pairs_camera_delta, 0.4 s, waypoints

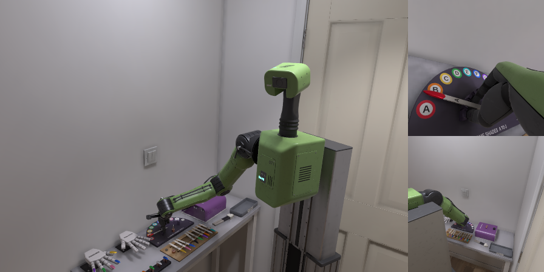R -205 473 1540, 6 93 36, -25 -34 91, 4, tips 15 33 124, 15 61 125, 7 43 74, -10 41 66. Base. Camera 902, 3 -96 -26

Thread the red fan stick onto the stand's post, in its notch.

position x=+2 y=-32 z=-9 rotation rx=+2.5 ry=+0.0 rz=+0.3 grip=-1 thumb thumb_x=+0 thumb_y=+0 thumb_z=+0 index index_x=+0 index_y=+0 index_z=+0 middle middle_x=+0 middle_y=+0 middle_z=+0 ring ring_x=+0 ring_y=+0 ring_z=+0 | base forward=+0 left=+0 turn_left=+0.0
